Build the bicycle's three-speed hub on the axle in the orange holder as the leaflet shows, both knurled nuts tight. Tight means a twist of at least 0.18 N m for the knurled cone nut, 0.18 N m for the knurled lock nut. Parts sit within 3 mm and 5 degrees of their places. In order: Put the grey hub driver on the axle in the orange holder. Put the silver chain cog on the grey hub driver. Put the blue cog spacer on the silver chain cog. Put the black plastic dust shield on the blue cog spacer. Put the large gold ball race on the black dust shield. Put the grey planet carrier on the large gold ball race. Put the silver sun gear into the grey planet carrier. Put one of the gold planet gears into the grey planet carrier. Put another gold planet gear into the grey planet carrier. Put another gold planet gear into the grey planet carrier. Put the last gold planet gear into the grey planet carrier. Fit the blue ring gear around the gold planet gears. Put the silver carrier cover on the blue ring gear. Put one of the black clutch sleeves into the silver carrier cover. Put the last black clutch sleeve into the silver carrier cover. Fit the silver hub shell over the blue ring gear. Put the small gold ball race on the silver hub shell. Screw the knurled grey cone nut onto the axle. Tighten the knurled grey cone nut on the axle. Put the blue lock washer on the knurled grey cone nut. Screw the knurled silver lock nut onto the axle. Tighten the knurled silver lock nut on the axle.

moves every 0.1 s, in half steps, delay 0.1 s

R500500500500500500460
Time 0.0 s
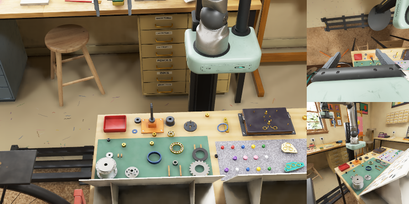C545 R456722594500600500600500502110e543655619

R507508493500502500460
R516520483500508500460
R529538467500514500467
R544556450500518500500
R552566441500522500500
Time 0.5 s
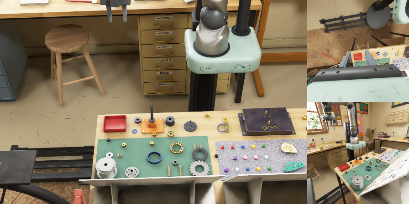C545 R461728589500600500600500494044e544654619

R555570439500524500500
R555570439500524500500
R555570439500524500500
R555568439498524500500
R555568439498524500500
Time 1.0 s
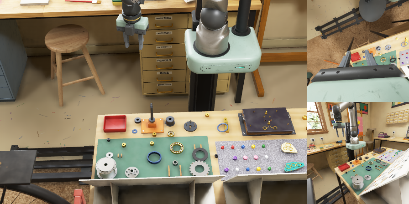C545 R476748572500600500596500472044e546654618

R554570441500522500500
R553570439500522500500
R555570439500524500500
R555568439498524500500
R555568439498524500500
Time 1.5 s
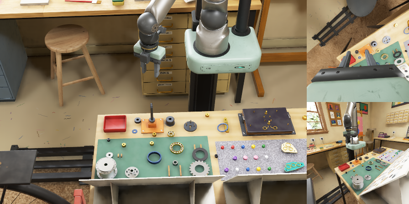C545 R491768555500600501587500451044e545656607

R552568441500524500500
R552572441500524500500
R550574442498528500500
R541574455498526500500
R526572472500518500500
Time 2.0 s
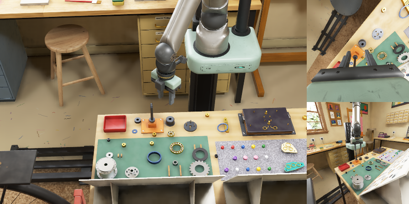C545 R504786540500600500574500432044e546663588

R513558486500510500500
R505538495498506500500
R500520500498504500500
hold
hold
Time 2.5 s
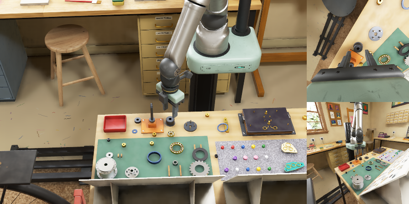C545 R508799536500600500566500425044e545669577

hold
hold
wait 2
R514508489
R529516479
R529518479
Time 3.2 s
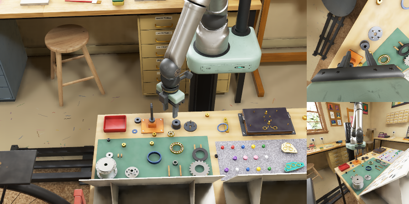C545 R509800535500600500566500425044e545669577

R521512484
R512508490
hold
hold
hold
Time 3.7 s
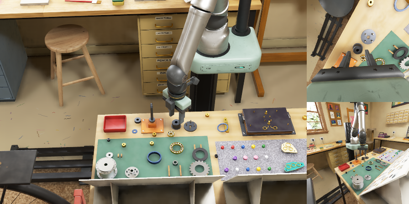C545 R514803532500600500566500425044e547671573

hold
R500516500
R500532500
R500534500
R500528502
R500518500
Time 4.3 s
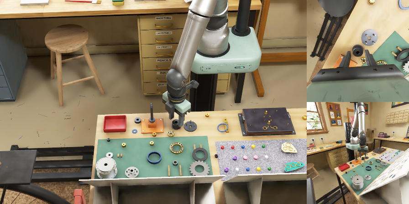C545 R514808532500600500566500425044e545674570

R500510500
R500504500
hold
hold
R500500500500500500484
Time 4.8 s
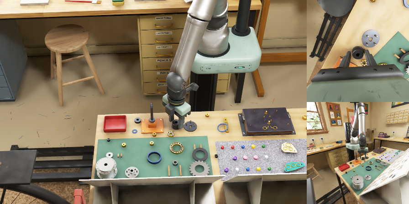C545 R514811532500600500566500425044e544675568

hold
hold
hold
R500500500500500500493
R500500500500500500504
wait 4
R500482500
R500462500
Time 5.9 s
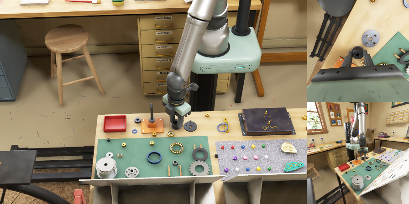C545 R514811532500600500566500425033e544675568

R500434500
R500412500
R500400500
R498400500
R492402498502496500500
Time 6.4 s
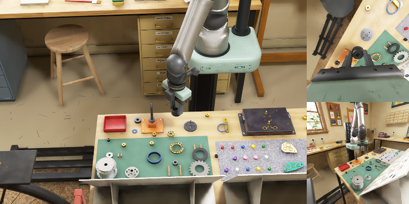C545 R514792532500600500566500425033e549666581

R484408501500488500500
R461436501500462500500
R441466501500438500500
R431492499500428500500
R433508501500426500500
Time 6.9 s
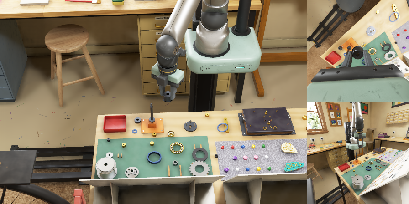C545 R504771532500600500588500452033e548661592

R441516501500436500500
R453520501500448500500
R469516502500464502500
R482512501500478502500
R492504498500490500500
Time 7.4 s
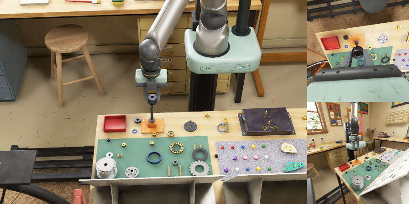C545 R491776532500600500600500500033e539664588

hold
R500500500
hold
hold
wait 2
R500510500
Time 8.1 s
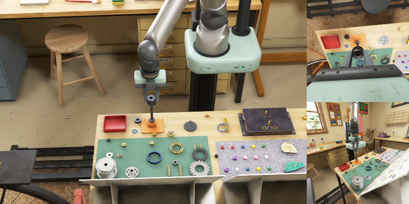C545 R490776532500600500600500502033e538665587

R500522500
R500528500
R500530500
R500538500
R500548500
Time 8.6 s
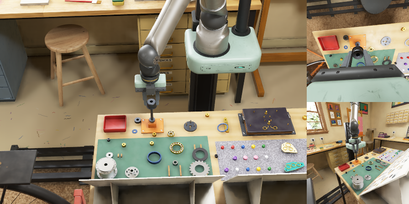C545 R490782532500600500600500502033e537666584

R500558500e490522468
R500562500
R500552500
R500534502
R500520502
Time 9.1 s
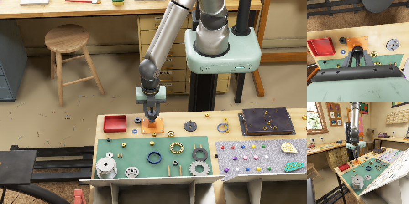C545 R490798532500600500600500502033e533673576

R500510500
R500504500
hold
hold
R500502500500500500510
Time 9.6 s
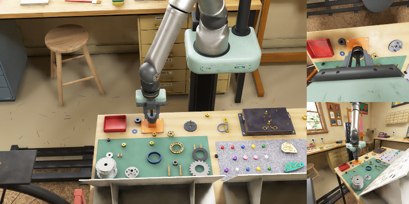C545 R490801532500600500600500502033e532674574

R500502500500500500509
hold
hold
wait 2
R500478500
R500454500
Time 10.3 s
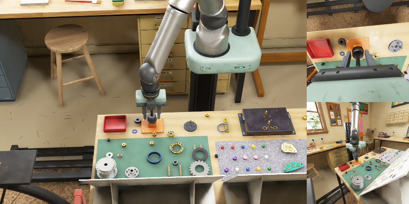C545 R490800532500600500600500502042e532674574

R500424500
R503404496
R516404481
R530424461
R547468438
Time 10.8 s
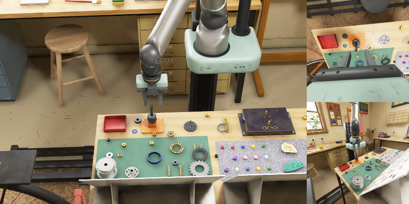C545 R492778529500600500600500502042e539666584

R560512424500500500540
R565536417
R565540417
R563542418
R563544418
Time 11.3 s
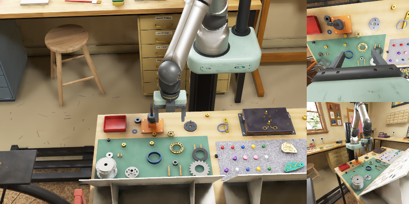C545 R509783508500600500600500502082e544671574

R565542419
R565542419
R565542419
R560544422
R549550438
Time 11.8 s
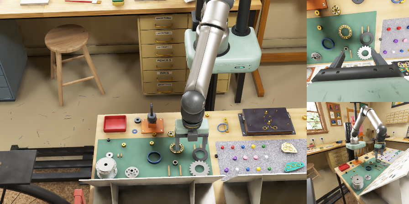C545 R527794485500600500600500502082e550684558

R533554457
R516544479
R505530493
R500516500
R500504500
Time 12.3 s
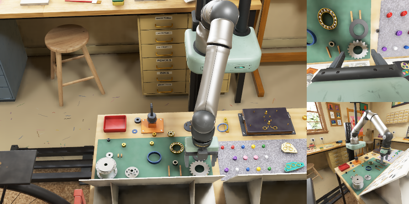C545 R533806477500600500600500502082e553695549

hold
hold
hold
R500512500e507508493
R500524500
R500526498
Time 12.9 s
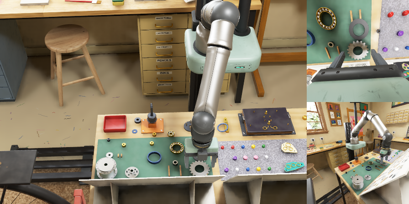C545 R533807477500600500600500502082e554696548

R500520500
R500512500
R500508500
hold
hold
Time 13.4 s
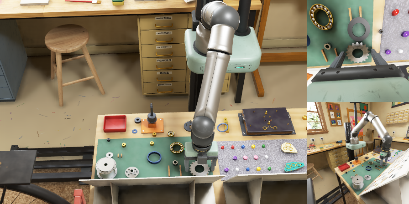C545 R533812477500600500600500502082e554699547

R500500500500500500485
hold
hold
hold
R500500500500500500493
R500500500500500500504
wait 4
R500482500
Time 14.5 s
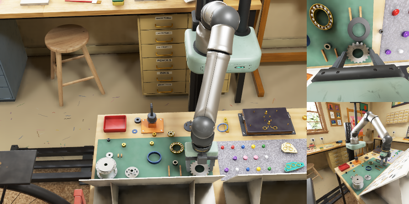C545 R533812477500600500600500502072e554699547

R500460500
R500430500
R497410504
R487404516
R475410532
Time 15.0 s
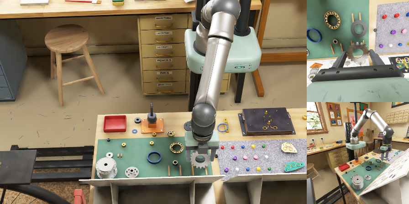C545 R533795478500600500600500502072e554692552

R460430551
R448452567
R440468576
R438476578
R438480580
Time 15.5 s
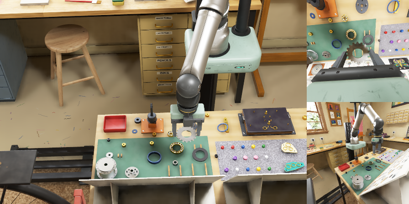C545 R519780494500600499600500502072e550677566

R438482580
R438480580
R438482580
R438488580
R438498578
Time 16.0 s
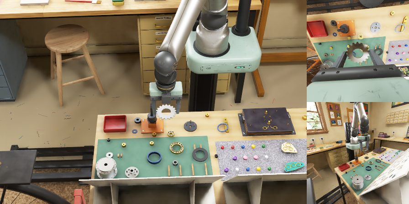C545 R502775517500600499600500502072e544668579

R448510567
R459520553
R473520534
R484514519
R494506509
